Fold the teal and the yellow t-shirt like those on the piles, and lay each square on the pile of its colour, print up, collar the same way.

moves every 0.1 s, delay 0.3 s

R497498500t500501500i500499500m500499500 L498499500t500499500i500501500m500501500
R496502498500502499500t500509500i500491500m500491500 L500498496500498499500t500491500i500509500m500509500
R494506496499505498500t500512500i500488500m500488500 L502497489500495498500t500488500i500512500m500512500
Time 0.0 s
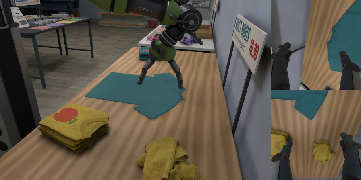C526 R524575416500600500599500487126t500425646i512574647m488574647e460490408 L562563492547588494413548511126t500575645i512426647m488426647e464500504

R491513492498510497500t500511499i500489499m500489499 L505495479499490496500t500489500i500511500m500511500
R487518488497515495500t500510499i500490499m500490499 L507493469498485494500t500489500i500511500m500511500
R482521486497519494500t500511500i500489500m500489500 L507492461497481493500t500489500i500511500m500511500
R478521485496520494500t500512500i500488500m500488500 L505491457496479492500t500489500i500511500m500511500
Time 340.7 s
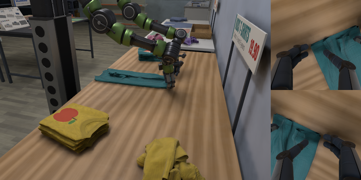C526 R546617504514597517521514403039t500471645i512528646m488528646e463531491 L558617541503597477431485429040t500529645i512472647m488472646e493529590

hold
Rm500502501
Lm500498502
Rm500503502 Lm500497502
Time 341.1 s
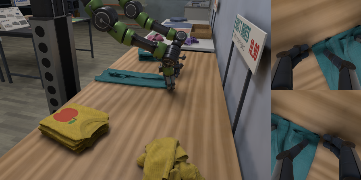C526 R547619504515598517521513403039t500471645i512528646m488526646e466529491 L558619541503597478431486429039t500529645i512472647m488474645e495527589

Rt500504500i500495500m500497501 L497502500t500496501i500505500m500503502
R497503501 L497503500t500496500m500503501
R497503502t500504500m500497501 L496504499t500495500i500505500m500504501
R497503504t500504500i500495500m500496501 L495504498t500495500i500505500m500504501
R496503506t500504500 L493504497t500495500i500505500m500504501
R496503507t500504500i500496500m500496501 L492503497t500495500i500505500m500504501
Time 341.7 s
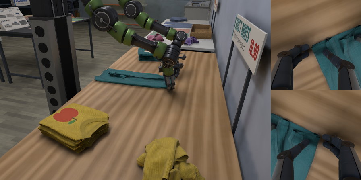C526 R547619504515598516521513403033t500474645i512524646m488525646e466529491 L558619541503597478431486429033t500526646i512476647m488475646e496527589

R496503507t500504500i500496500m500496500 L492503497t500495500i500505500m500504501
R496503507t500504500i500496500 L492503496t500495500i500505500
R496503507t500504500i500496500m500497501 L492503496t500495500i500505500m500503501
R496502506t500504500i500495500m500497501 L492502496t500495500i500505500m500503501
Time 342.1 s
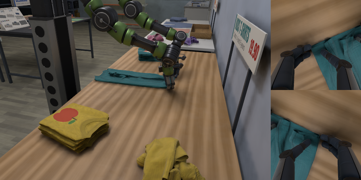C526 R547619505514598516521513403024t500479645i512519646m488521646e465530492 L558619540503597478431486429022t500520645i512481647m488480646e494528589

R496502506t500504500 L492502496t500495500i500506500m500503501
R496502506t500504500i500495500m500497501 L493502496t500495500i500506500m500503501
R496502507t500504500i500495500 L493502496t500495500i500506500m500503501
R496502507t500504500i500495500m500497501 L493502497t500495500i500506500m500503501
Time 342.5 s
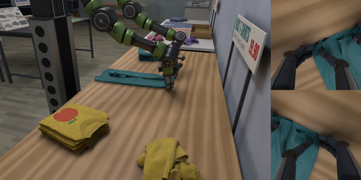C526 R546620506514598516521513403015t500484645i512515646m488518646e465530492 L556620539503597478431486429011t500514645i512487647m488484646e493529588

R496502506t500504500i500495500m500497501 L493502497t500495500i500506500m500503501
Rt500504500i500495500m500497501 Lt500494500i500507499m500503501
Rt500504500i500494500m500497501 Lt500493500i500508499m500503501
Rt500505500i500494500m500497501 Lt500498498i500505498m500504500
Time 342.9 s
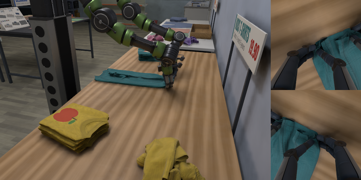C526 R546620508514598517521513403006t500489645i512510647m488514646e464531493 L555620538503597478431486429002t500509646i512492648m488488646e492530588

Rt500505500i500493499m500496501 Lt500499498m500505500
Rt500504500m500496501 Lm500505500
Rt500501499i500496498m500495500 L497502500i500504498m500505500
Rm500495500 Lm500505500
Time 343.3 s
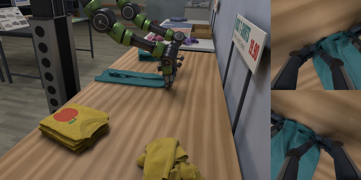C526 R546620509514598517521513403001t500491646i512507648m488511646e464531493 L555620537503597478431486429001t500509647i512493649m488490647e491530588

Rm500494500 Lm500505500
Lm500505500
Rm500494500 Lm500506500
Rm500496500
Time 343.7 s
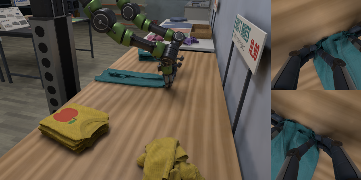C526 R546620509514598517521514403000t500490647i512506648m488507647e464531493 L555620537503597478431486429000t500511647i512493648m488493647e491530588

Rt500512495i500490496m500493497 Lt500489495i500510496m500507497
Rt500524487i500481490m500484491 Lt500476487i500520490m500516491
Rt500534478i500473484m500475485 Lt500466478i500528484m500524485
Rt500534477i500472483m500474485 Lt500465476i500529482m500526484
Rm500475485
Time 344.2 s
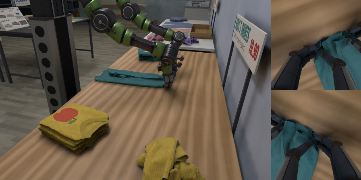C526 R546620509514598517521514403000t500489646i512505648m488505647e464531493 L555620537503597478431486429000t500511647i512494648m488495647e491530588

Lt500467478
hold
hold
R496495501502499497500 L496495501498501498500
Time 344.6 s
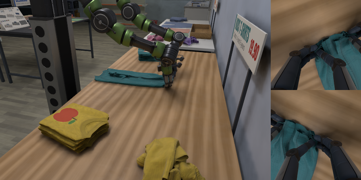C526 R546620509514597517521514403000t500491645i512503647m488504646e463531493 L554620537503597477431486429000t500508645i512496647m488496646e491530588

R493488501503497494500 L493488502495503496500
R489478502504495489500 L489478504491505493500
R486471503505494485500t500529483i500477487m500479488 L485471505487506490500
R481469504505492482500t500524487i500481490m500482491 L480469507486508488500t500470481i500525485m500522487
R479471504504491481500t500525486 L478471507486509487500t500468479i500527484m500524486
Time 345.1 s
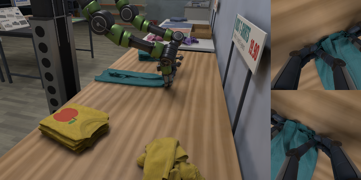C526 R545617509519596520524515404000t500491645i512503647m488504646e458535494 L553617537505596473429485432000t500508645i512496647m488497646e486535591

R477474505503490481500t500528483i500478487m500479488 L476474508487510486500
R476477506502490482500t500530481i500476486m500477487 L475477508488510485500
R473480507501489482500t500533478i500473484m500475485 L474480508489511485500
R471482507500489482500 L472481509490511485500
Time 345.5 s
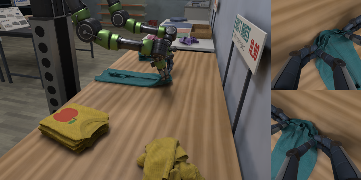C526 R539608510536589527536513408000t500491645i512503647m488504646e442544495 L547608539515589458420486441000t500508645i512496647m488497646e471544597

R469483507499489482500t500528483i500477487m500479488 L470483509491512484500t500472483i500524487m500520489
R468484508498489482500t500524487i500481490m500482491 L468484509492512484500t500477488i500519490m500516492
R468486508496488483500t500518491i500486493m500487494 L468486509494512484500t500483492i500515493m500511495
R467488509495488484500t500517492i500487494m500488495 L468488510496512484500t500484492i500514493
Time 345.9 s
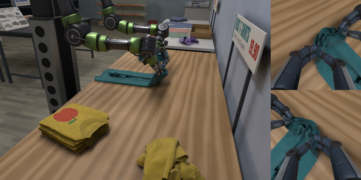C526 R530601512550580533549505413000t500491645i512503647m488504646e427549497 L539601542524580446412495453000t500508645i512496647m488497646e457549602

R467491509493487484500m500488494 L468491510497512483500
R467492509492487485500 L468492510498512483500
R467493509491488485500 L467493509499512483500
R467494509491488486500 L467494509500512483500
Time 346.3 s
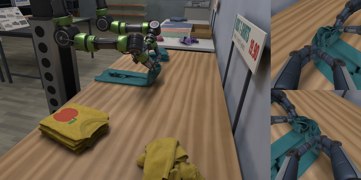C526 R520597515560572536560490421000t500491645i512503647m488504647e413551500 L529597544531572438407509465000t500508645i512495647m488497646e444551606

R467495509490488486500 L467495509501512483500
R467495509489488486500 L467495509502512482500
R467496509488488487500 L468495510503512482500
R467496509488488487500 L467496510503512483500
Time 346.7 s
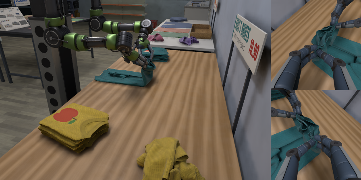C526 R510595518566565538567472431000t500491645i512503647m488504646e400551503 L518595547535565433406527478000t500508645i512495647m488497646e431551609

R466497509487488489500 L466497510504512484500
R465498510487488490500 L465498510506512484500
R464499510486488491500 L465499510507512484500
R464500510485487492500 L464501511508513485500
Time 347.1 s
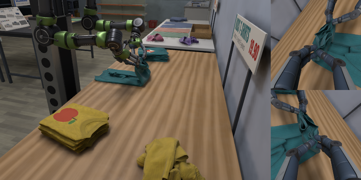C526 R499593521570560539570454446000t500491645i512503647m488504647e388549505 L508593550538560430412546491000t500508645i512495647m488497646e418550612

R464502510484487493500 L464502511509513486500
R464504510484487494500 L464504510511513487500
R464505510484488495500 L464505509512512487500
R464506510483488496500 L464506510512512487500
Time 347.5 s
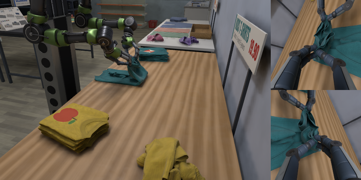C526 R488593524570560539571439465000t500491645i512503647m488504647e375546504 L496593554539560430421561508000t500508645i512495647m488497646e406546617

R465507510483488497500 L464507510512512488500
R465508510483487498500 L464508511512513489500
R464510510483487498500 L464510511513513490500
R463511511483487499500 L464511511514513490500
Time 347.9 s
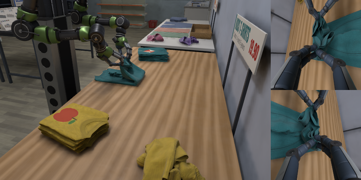C526 R476595527568563537571431487000t500491645i512503647m488504646e365542499 L484595557538564433433569527000t500508645i512495647m488497646e397541626

R463513511484487500500 L464513510514513491500
R464515511484487501500 L464515510515513492500
R464518510484487503500 L464518510515513493500
R465522510484487505500 L464522510516512495500
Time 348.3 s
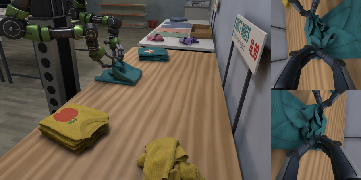C526 R464599530564569534570430511000t500491645i512503647m488504646e360538485 L472599560536569437446570547000t500508645i512495647m488497646e395536640

R465527510484488506500 L465527510516512496500
R467530510485489507500 L467531509516511498500
R473530509488492507500 L473530508513509500500
R480526507492495506500 L480525505510506501500
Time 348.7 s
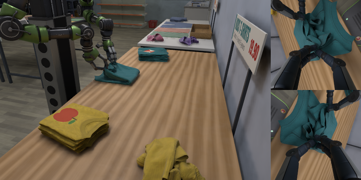C526 R452606534556577529570437533000t500491645i512503647m488504646e367537470 L460606563532577446458563565000t500508645i512495647m488497646e409534656

R488517504496497504500 L488516503506503501500
hold
hold
hold
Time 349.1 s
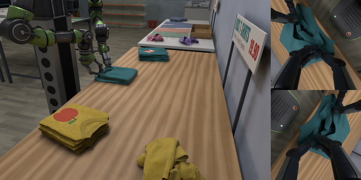C526 R444615536549584524571445545000t500491645i512503647m488504646e377539465 L453615566528584453464554576000t500508645i512495647m488497646e422535658

hold
hold
hold
hold
R501501500 L500501499
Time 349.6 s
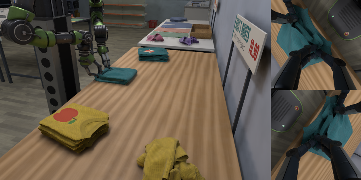C526 R444616536548584524571446546000t500491645i512503647m488504646e377539465 L452615566528584454464553576000t500508645i512495647m488497646e423536658

hold
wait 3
R499500501t500514493i500489494m500491495 L498500500t500486493i500512494m500509495
R497499501499500501500t500501498i500503498m500504499 L497499500501500500500t500500498i500498498m500496499
R496497501499500502500t500484500i500520500m500519500 L496497501502500501500t500517500i500481499m500479500
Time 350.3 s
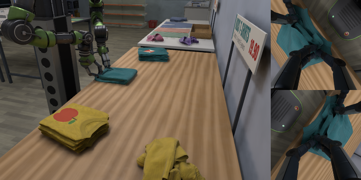C526 R444616536548584524571446546000t500491645i512503647m488504646e377539465 L452616566528584454464553577000t500508645i512495647m488497646e423536658

R495495501498500503500t500476501i500524500m500525501 L495495502503500501500t500524501i500475500m500474501
R495493500498500504500t500477501i500524500m500523501 L496493503504501502500t500522501i500477500m500477501
R496492500497499504500t500488500i500513500m500512500 L497492503504501501500t500511500i500488500m500488500
R497491499497498503500t500497500 L498491502504501501500
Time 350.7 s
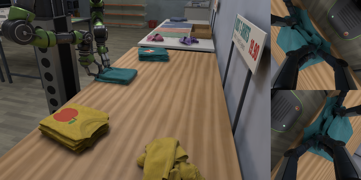C526 R443615536547585523572448546023t500479645i512518647m488519647e378539465 L451615566527585455464552577023t500521645i512481647m488481646e424536658

R497491498497498503500 L499491502504501501500
R498491497497498503500 L500491502504502501500
R499491497497499503500 L500491503504502501500
R500491497497499503500 L501490503504502501500
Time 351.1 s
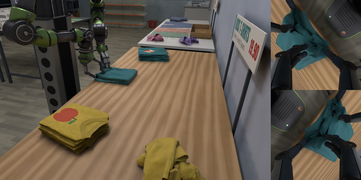C526 R442613536543588521573452549046t500468646i512531647m488531647e378540466 L450612567526588459464548580046t500532645i512469647m488469646e425536658

R500491496497499503500 L502491503504502501500
R501491496498498503500 L503491503504501501500
R502491496498498503500 L504492503504501501500
R503492495498498503500 L505492503504501501500
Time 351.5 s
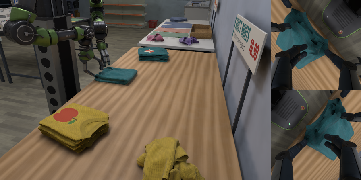C526 R441610535540590519574456552046t500468646i512531647m488531647e378540467 L451609568523590462465544583046t500532645i512469647m488469646e424537657

R503493495498499503500 L505493503503501501500
R502494495498499502500 L505494502503501501500
R502495496 L504495502502501501500
R501497498499499501500
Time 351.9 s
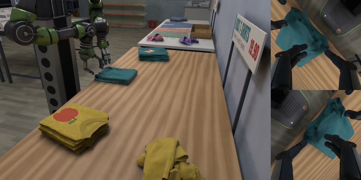C526 R442607533536591518574460554046t500468646i512531647m488531647e377541470 L452607569522591466466540585046t500532645i512469647m488469646e422538655

hold
hold
hold
hold
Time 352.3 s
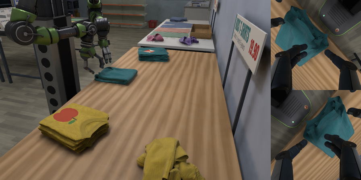C526 R442606532535592517574462555046t500468646i512531647m488531647e376541471 L453606569521592467466538586046t500532645i512469647m488469646e420538654

hold
R500501500e501495500 L500501500e501495499
Re501489500 Le501490498
Re502484501 Le501484497
Re502480501 Le502481497
Re503478502 Le502479496
Re503477502 L499500500e502478495
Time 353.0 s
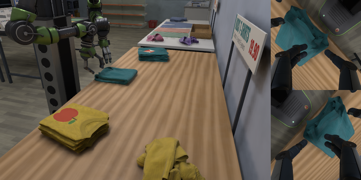C526 R442606532535592517574462555046t500468646i512531647m488531647e377539471 L453606569521592467466538586046t500532645i512469647m488469646e420536653

Re503477503 Le502478495
Re503478503 Le502479495
R500499500e503481503 Le501481495
Re503484502 L500499500e501485496
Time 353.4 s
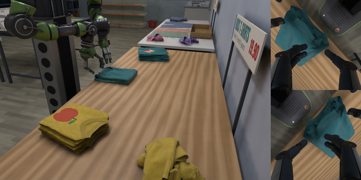C526 R442606532535592517574462555046t500468646i512531647m488531647e378531472 L453606569521592467466538586046t500532645i512469647m488469646e421529652

Le501490497
hold
hold
hold
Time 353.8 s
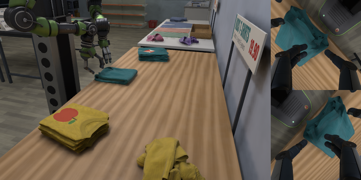C526 R443606532535592517574462555046t500468646i512531647m488531647e378526473 L453606569521592467466538586046t500532645i512469647m488469646e421523651

hold
R501502499499500501500t500495500i500505500m500505500 L501502500501501501500t500505500i500495500m500495500
R502505498499499503500 L502505500503502502500
R504509496499498505500 L504510499504503504500
R505513494499497507500 L506514499506503506500
R506515493498497509500 L507516499506503507500
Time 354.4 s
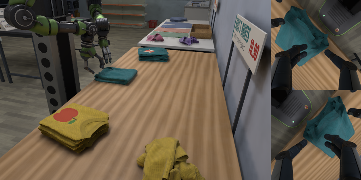C526 R443606532534592517574463556050t500466646i512533647m488533647e379526474 L453606569520592468466538586050t500535645i512467647m488467646e421523650

R506516493498497509500i500501500 L507516499507503507500i500499500
R506514495498497508500 L506514499506503506500
R504511496498497506500 L505511499504503504500
L502507500503502503500
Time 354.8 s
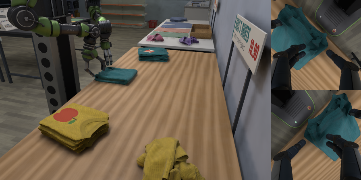C526 R444611530526595516575469558055t500463646i512535647m488536647e379528480 L455611569513595473467530590055t500537645i512465646m488464646e420526642

R500503498 L501503500
hold
hold
hold
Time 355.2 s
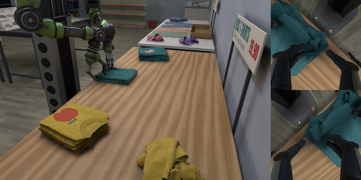C526 R445614529519597515575475561055t500463646i512536647m488536647e381529484 L456614569508597477469524592056t500537645i512464646m488464646e420528638

R500504500 L500504500
R500509500 L500509500
R500512501 L500512500
R500513500 L500513500
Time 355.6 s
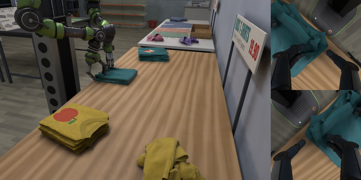C526 R445615529519597515575476561055t500463646i512536647m488536647e381529484 L456615569507597478469524592056t500537645i512464646m488464646e420528637

R500509501
L499505500
Rt500499500
hold
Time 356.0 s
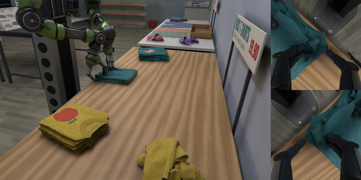C526 R445618529519597515575476561055t500464646i512536647m488536647e382530485 L456618569507597478469523592055t500537645i512464646m488464646e421528636

R500502500 Lt500501501
Rt500498500
R500502500t500504500i500495500m500495500 L500502499t500496500i500505500m500505500
R501502501 Lt500495500
Rt500504501i500495500m500495500 L501503498i500505500m500505500
R502502502t500504501i500495500m500495500 L501502497t500496500i500505500m500505500
